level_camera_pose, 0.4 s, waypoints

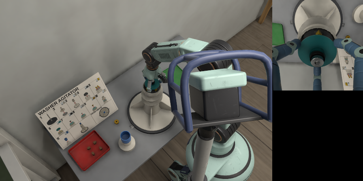R 30 1142 740, -1 100 1, -98 -1 -21, 73, tips 0 -45 146, 39 21 147, -38 21 147. Base. Camera 1463, -4 85 52, 100 5 0
R508786435499600501402499479073t500500500i500500500m500500500 B500500500

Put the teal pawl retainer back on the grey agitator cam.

R508788435499600501402499479058t500508499i490494498m510493498
